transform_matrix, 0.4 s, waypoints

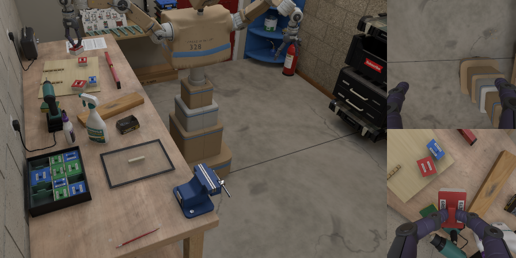R 55 -747 1232, 0 0 -100, 76 65 0, 6, tips 0 -11 145, 0 11 146. L 441 356 1147, 0 0 -100, 0 -100 0, 126, tips 0 75 146, 0 -74 147. Base. Camera 1762 -831 1965, -70 33 -63, 40 91 2
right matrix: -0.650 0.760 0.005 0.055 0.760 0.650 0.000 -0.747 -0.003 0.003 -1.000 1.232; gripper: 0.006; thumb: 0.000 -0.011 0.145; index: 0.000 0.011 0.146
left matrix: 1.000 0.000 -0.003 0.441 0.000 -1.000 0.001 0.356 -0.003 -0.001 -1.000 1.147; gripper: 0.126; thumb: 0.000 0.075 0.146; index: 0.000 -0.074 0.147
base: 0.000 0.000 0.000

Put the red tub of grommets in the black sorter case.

right matrix: -0.650 0.760 0.006 0.055 0.760 0.650 0.000 -0.747 -0.004 0.004 -1.000 1.232; gripper: 0.000; thumb: 0.000 0.009 0.134; index: 0.000 -0.020 0.128
left matrix: 1.000 -0.001 -0.002 0.440 -0.001 -1.000 0.000 0.356 -0.002 0.000 -1.000 1.147
base: 0.089 -0.027 0.000
